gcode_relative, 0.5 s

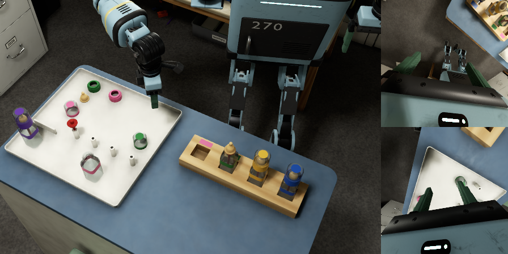R 301 -387 949, 0 -1 -100, 95 32 0, 62. L 273 207 1197, 0 0 -100, 0 -100 0, 110. Base. Camera 1186 -163 2019, -59 -7 -81, -12 99 0

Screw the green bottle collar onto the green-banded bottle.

T1 G91 G1 X-56.3 Y-99.7 Z-32.3 A-0.1 B0.4 C11.5 S61.9
